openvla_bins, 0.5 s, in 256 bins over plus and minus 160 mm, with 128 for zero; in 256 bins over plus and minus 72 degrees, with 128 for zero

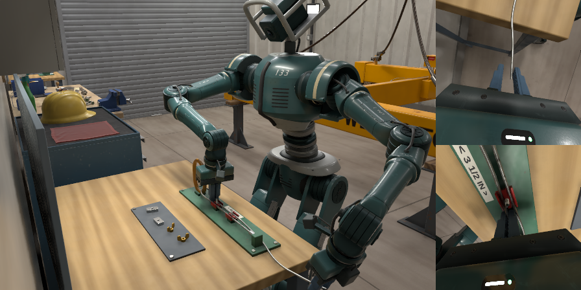R -12 176 1202, -3 92 40, -92 14 -38, 3. L 219 307 811, -19 77 61, 86 -17 48, 22. Base. Camera 558, -2 -95 -31

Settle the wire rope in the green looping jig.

134 120 128 128 128 128 56 123 100 123 128 125 128 50 128 128 128
